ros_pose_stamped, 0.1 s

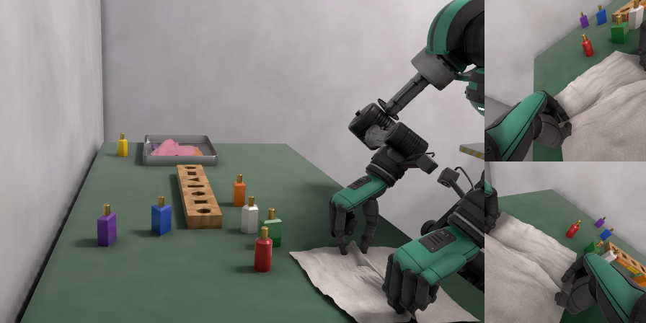R 394 42 15, 0 11 -99, 100 1 0, 13, tips 15 24 125, 15 61 126, 6 44 74, -10 40 66, -22 39 60. L 397 242 11, 0 -10 -100, -100 -1 1, 0, tips 16 -41 121, 17 -56 122, 6 -44 72, -10 -40 64, -21 -39 58. Base. Camera 765 787 370, -20 -95 -24, -98 19 5
right_pose: {position: {x: 0.3937, y: 0.0417, z: 0.0152}, orientation: {x: -0.702, y: -0.710, z: -0.038, w: 0.039}}
right_gripper: {position: 0.0130}
right_thumb: {thumb_x: 0.0150, thumb_y: 0.0244, thumb_z: 0.1246}
right_index: {index_x: 0.0153, index_y: 0.0611, index_z: 0.1260}
right_middle: {middle_x: 0.0063, middle_y: 0.0437, middle_z: 0.0740}
right_ring: {ring_x: -0.0099, ring_y: 0.0405, ring_z: 0.0663}
right_little: {little_x: -0.0217, little_y: 0.0390, little_z: 0.0595}
left_pose: {position: {x: 0.3967, y: 0.2419, z: 0.0114}, orientation: {x: 0.709, y: -0.703, z: 0.033, w: 0.037}}
left_gripper: {position: 0.0000}
left_thumb: {thumb_x: 0.0158, thumb_y: -0.0410, thumb_z: 0.1206}
left_index: {index_x: 0.0166, index_y: -0.0557, index_z: 0.1215}
left_middle: {middle_x: 0.0064, middle_y: -0.0437, middle_z: 0.0716}
left_ring: {ring_x: -0.0099, ring_y: -0.0405, ring_z: 0.0635}
left_little: {little_x: -0.0210, little_y: -0.0394, little_z: 0.0577}
base: {forward: 0.0000, left: 0.0000, turn_left: 0.000}

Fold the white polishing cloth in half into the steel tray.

right_pose: {position: {x: 0.3918, y: 0.0412, z: 0.0111}, orientation: {x: -0.702, y: -0.710, z: -0.034, w: 0.041}}
right_gripper: {position: 0.0000}
right_thumb: {thumb_x: 0.0170, thumb_y: 0.0494, thumb_z: 0.1177}
right_index: {index_x: 0.0193, index_y: 0.0381, index_z: 0.1170}
right_middle: {middle_x: 0.0063, middle_y: 0.0437, middle_z: 0.0710}
right_ring: {ring_x: -0.0099, ring_y: 0.0405, ring_z: 0.0633}
right_little: {little_x: -0.0207, little_y: 0.0390, little_z: 0.0575}
left_pose: {position: {x: 0.3969, y: 0.2418, z: 0.0115}, orientation: {x: 0.709, y: -0.703, z: 0.034, w: 0.036}}
left_thumb: {thumb_x: 0.0199, thumb_y: -0.0665, thumb_z: 0.1079}
left_index: {index_x: 0.0216, index_y: -0.0329, index_z: 0.1096}
left_middle: {middle_x: 0.0064, middle_y: -0.0437, middle_z: 0.0686}
left_ring: {ring_x: -0.0099, ring_y: -0.0405, ring_z: 0.0614}
left_little: {little_x: -0.0200, little_y: -0.0394, little_z: 0.0547}
base: {forward: 0.0000, left: -0.0002, turn_left: 0.000}
